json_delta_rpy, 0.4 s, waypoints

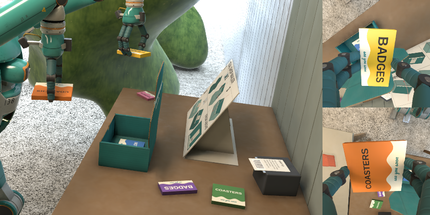R 384 -298 318, 1 1 -100, -26 97 1, 92, tips 0 -56 146, 12 54 147, -12 54 147. L 523 122 333, 8 -7 -99, 56 83 -1, 50, tips 0 33 145, 12 -33 146, -12 -33 146. Base. Camera 752 -1354 728, -7 93 -37, 99 12 10

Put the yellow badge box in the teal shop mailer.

{"right": {"position": {"x": 0.1, "y": 0.2, "z": 0.1}, "grip": 0.62, "thumb": {"thumb_x": 0.0, "thumb_y": 13.9, "thumb_z": 0.2}, "index": {"index_x": 0.0, "index_y": -10.9, "index_z": 0.7}, "middle": {"middle_x": 0.0, "middle_y": -11.1, "middle_z": 0.0}}, "left": {"position": {"x": 6.5, "y": -68.1, "z": -125.2}, "rotation": {"roll": -1.5, "pitch": -0.3, "yaw": 22.8}, "grip": 0.28, "thumb": {"thumb_x": 0.0, "thumb_y": -12.6, "thumb_z": -2.8}, "index": {"index_x": 0.0, "index_y": 10.3, "index_z": -1.8}, "middle": {"middle_x": 0.0, "middle_y": 10.3, "middle_z": -1.8}}, "base": {"forward": 0.0, "left": 0.1, "turn_left": 0.0}}
